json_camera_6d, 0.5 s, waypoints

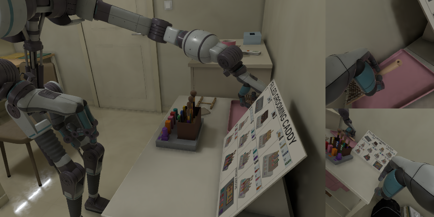R -209 84 584, 29 87 40, 95 -22 -22, 13, tips 21 34 153, 23 82 155, 9 55 93. L 403 1 994, 7 89 45, -93 -11 36, 3, tips 25 -41 133, 27 -72 135, 9 -56 78. Base. Camera 528, -7 -90 -44
{"right": {"position": [-0.209, 0.084, 0.584], "rotation": [0.106, -0.440, 0.892, 0.951, -0.218, -0.220], "gripper": 0.013, "thumb": [0.021, 0.034, 0.153], "index": [0.023, 0.082, 0.155], "middle": [0.009, 0.055, 0.093]}, "left": {"position": [0.403, 0.001, 0.994], "rotation": [-0.373, 0.440, -0.817, -0.925, -0.111, 0.363], "gripper": 0.003, "thumb": [0.025, -0.041, 0.133], "index": [0.027, -0.072, 0.135], "middle": [0.009, -0.056, 0.078]}, "base": [0.000, 0.000, 0.000]}

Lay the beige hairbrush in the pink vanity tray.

{"right": {"position": [-0.208, 0.085, 0.584], "rotation": [0.105, -0.441, 0.891, 0.951, -0.219, -0.221], "gripper": 0.014, "thumb": [0.021, 0.035, 0.153], "index": [0.023, 0.081, 0.155], "middle": [0.009, 0.054, 0.092]}, "left": {"position": [0.426, 0.023, 1.018], "rotation": [-0.328, 0.449, -0.831, -0.941, -0.080, 0.328], "gripper": 0.000, "thumb": [0.026, -0.050, 0.128], "index": [0.029, -0.061, 0.129], "middle": [0.009, -0.055, 0.079]}, "base": [0.000, -0.001, -0.001]}
